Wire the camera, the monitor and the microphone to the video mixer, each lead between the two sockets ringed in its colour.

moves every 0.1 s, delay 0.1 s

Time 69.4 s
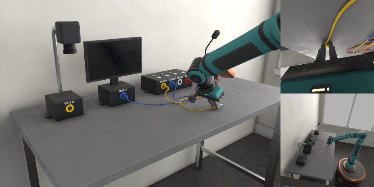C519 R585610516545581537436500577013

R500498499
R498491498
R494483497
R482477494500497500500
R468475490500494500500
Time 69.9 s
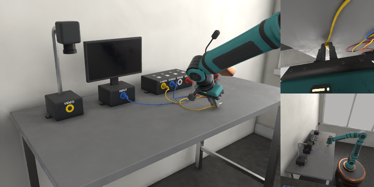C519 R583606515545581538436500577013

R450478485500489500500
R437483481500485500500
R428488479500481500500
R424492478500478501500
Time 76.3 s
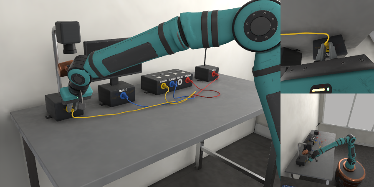C519 R430600486464581547420500440017

R502498498
hold
hold
hold
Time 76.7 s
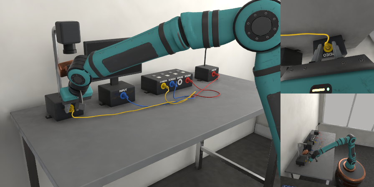C519 R430600485464581547420500440032

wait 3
R506497495
R511496488
R518494478
R524493469
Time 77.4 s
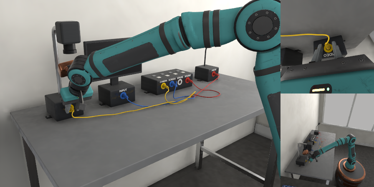C519 R432600483464581547420500440032

R530492459
R537491452
R542489445
R544487442
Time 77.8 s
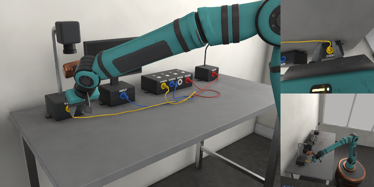C519 R442598470464580548420500440032

R545483441
R541478446
R525471468
R506466494
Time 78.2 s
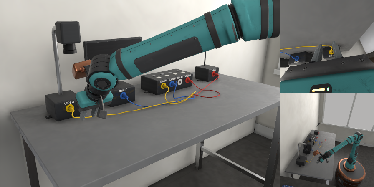C519 R456592451464580548420500440032

R489468515499500499500
R484473523
R488478517
R496483508
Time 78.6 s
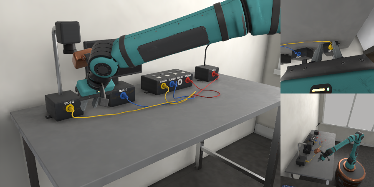C519 R453582455465581547420500440032

R501488501
hold
hold
hold
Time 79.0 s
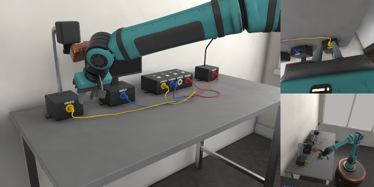C519 R453579456465581547420500440032

hold
hold
hold
hold
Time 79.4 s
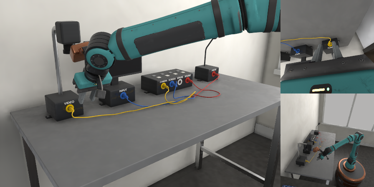C519 R453579456465581547420500440032

hold
hold
hold
hold
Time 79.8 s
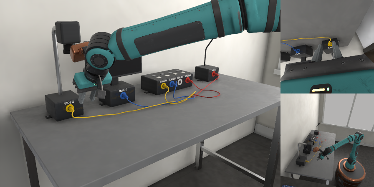C519 R453579456465581547420500440032

done
